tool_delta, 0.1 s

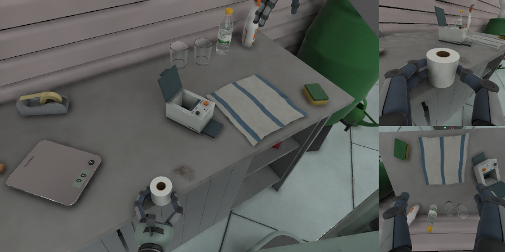R 286 364 763, 0 100 0, -84 0 -54, 126, tips 0 -75 146, 12 74 147, -12 74 147. L -44 673 316, 6 17 98, 100 0 -6, 51, tips 0 35 145, 12 -34 147, -12 -33 147. Camera 706, 4 76 65, 100 -5 0

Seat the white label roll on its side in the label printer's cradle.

R500500500 L500500500500500500485t500476494i500520495m500519495
